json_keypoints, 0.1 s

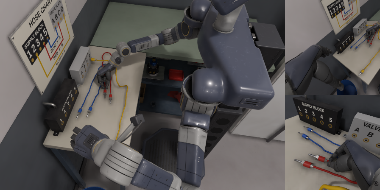R 503 -93 15, -11 49 -87, 98 21 0, 0, tips 16 37 125, 16 53 126, 6 44 68, -10 40 60, -21 39 55. L 377 369 324, 3 -27 -96, -91 40 -14, 96, tips 15 12 123, 21 -106 124, 4 -106 125, -13 -107 122, -28 -104 102. Base. Camera 236 620 909, 4 -61 -79, -99 -13 5
{"right": {"points": [516.2, -151.8, 119.0, 493.5, -95.5, 15.0, 513.0, -91.3, 15.0], "thumb": [16.5, 37.2, 125.4], "index": [16.3, 53.1, 126.0], "middle": [6.2, 44.0, 68.1], "ring": [-9.7, 39.8, 60.3], "little": [-20.9, 39.4, 54.6]}, "left": {"points": [373.9, 401.7, 439.6, 324.3, 392.0, 316.2, 429.5, 345.7, 332.2], "thumb": [15.1, 12.0, 123.1], "index": [21.1, -105.7, 124.2], "middle": [4.0, -106.2, 125.3], "ring": [-12.5, -106.9, 121.5], "little": [-28.1, -104.4, 102.2]}, "base": [0.0, 0.0, 0.000]}

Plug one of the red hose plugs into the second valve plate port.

{"right": {"points": [516.3, -151.4, 132.7, 493.7, -95.2, 28.7, 513.2, -90.9, 28.6], "thumb": [20.6, 79.0, 102.4], "index": [24.8, 13.6, 101.5], "middle": [6.2, 44.0, 65.0], "ring": [-9.7, 40.4, 57.7], "little": [-20.7, 39.4, 53.3]}, "left": {"points": [374.3, 401.7, 439.6, 324.7, 392.0, 316.3, 429.8, 345.7, 332.2]}}
